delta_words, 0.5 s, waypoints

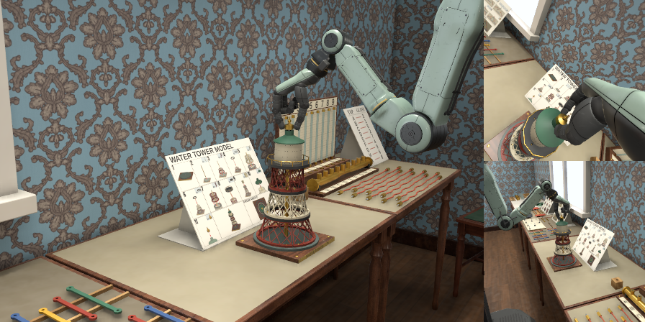R 140 219 1471, 0 100 0, -93 0 37, 13, tips 19 33 149, 21 77 150, 8 54 84, -14 50 75. Base. Camera 1348, 0 22 98, 100 -1 0

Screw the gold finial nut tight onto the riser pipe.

R right 0 close 13t484510499i516491499m500500499r500500500 B500500500
